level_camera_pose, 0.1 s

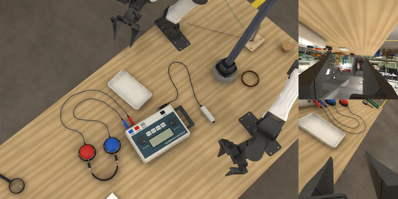R -110 1471 883, -43 49 -76, -84 -53 13, 75. L 279 1474 353, -72 63 -28, 30 -7 -95, 75. Camera 1590, 0 92 39, 100 0 0
R473868471457549424416447513075 L570868338428563472530493405075

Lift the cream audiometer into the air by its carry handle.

L570868338428563472530493405071
